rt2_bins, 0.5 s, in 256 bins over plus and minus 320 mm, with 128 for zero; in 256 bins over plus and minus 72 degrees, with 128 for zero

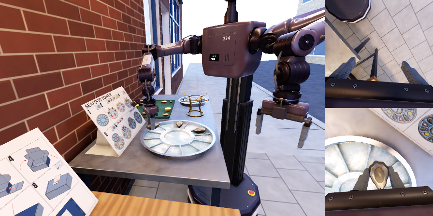R 492 -185 83, 0 0 -100, -25 -97 0, 44. L 381 389 197, 0 0 -100, 0 100 0, 110. Base. Camera 973 535 482, -59 -74 -33, -77 63 -5

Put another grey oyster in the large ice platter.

0 147 150 120 128 128 117 167 128 128 128 128 128 128 0 128 128 128
